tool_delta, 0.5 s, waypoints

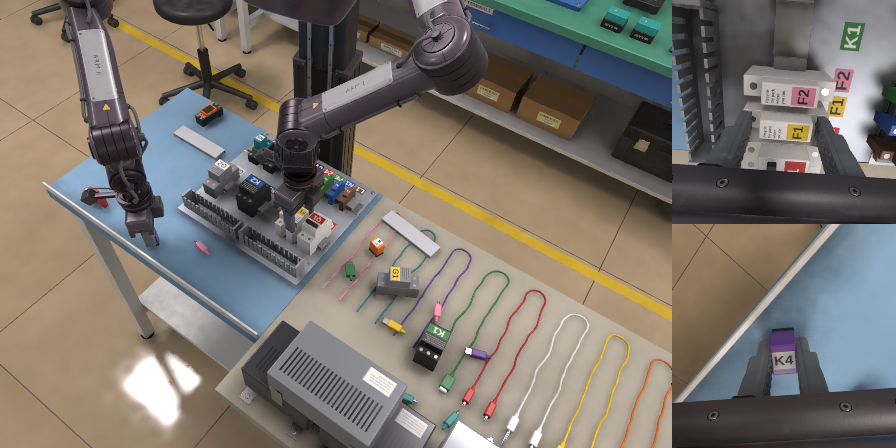R -368 988 702, 0 100 0, -21 0 98, 20. L -40 940 729, 0 100 0, 58 0 81, 57. Base. Camera 1813, 3 80 60, 100 -4 0

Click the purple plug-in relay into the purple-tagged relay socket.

R499501461500500500480 L498500467500500498507 B500500500
